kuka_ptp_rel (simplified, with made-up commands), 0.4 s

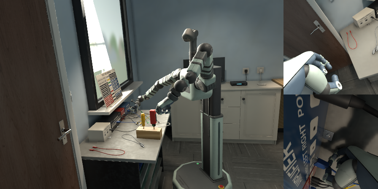R joints 44 65 74 35 -38 -55 109, 493 -534 41, 87 49 5, -6 20 -98, 0, tips 13 31 90, 18 44 92, 6 38 53, -8 36 47. L joints 162 25 -32 106 -26 -24 -31, 480 384 306, -3 -17 -98, -99 16 0, 10, tips 15 -24 90, 14 -55 91, 5 -37 62, -8 -34 56. Torso joints 735. Base. Camera 898 1466 739, -26 -93 -25, -95 28 -8

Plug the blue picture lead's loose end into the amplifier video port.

R: PTP_REL {A1 1.41, A2 1.60, A3 -3.04, A4 3.33, A5 -1.17, A6 2.20, A7 0.25}
R: GRIP(0.5)
L: PTP_REL {A1 0.05, A2 0.04, A3 -0.06, A4 0.02, A5 -0.02, A6 -0.02, A7 -0.05}
L: GRIP(9.3)
